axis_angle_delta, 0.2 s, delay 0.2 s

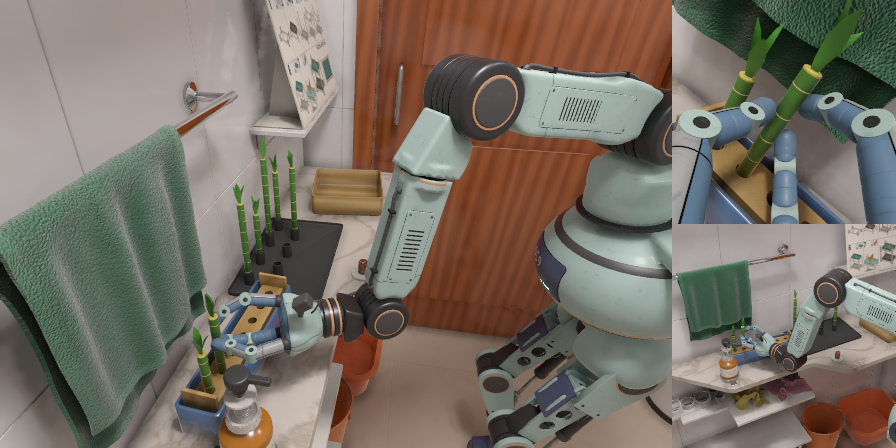R 639 336 129, 93 38 2, 38 -93 0, 21, tips 0 -15 147, 17 11 147, -16 11 147. Base. Camera 420 768 594, 10 -85 -51, -99 -12 1

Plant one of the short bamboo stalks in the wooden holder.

position: 0.0 0.0 -0.1; gripper: 2.9; thumb: 0.0 -0.5 0.0; index: 0.5 0.3 0.0; middle: -0.4 0.2 0.0
base: 0.0 0.0 0.0
